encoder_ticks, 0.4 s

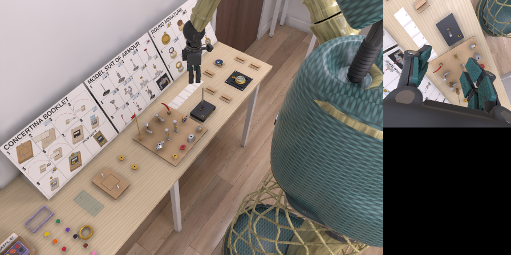R joints 137 17 9 121 -52 -25 11, 621 -241 271, 0 0 -100, -53 85 0, 66. Torso joints 845. Camera 140 729 1324, 27 -53 -80, -89 -45 0
3601,2246,2155,3424,1462,1767,2178,66,845

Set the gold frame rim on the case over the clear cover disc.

3601,2244,2155,3424,1462,1769,2180,66,845
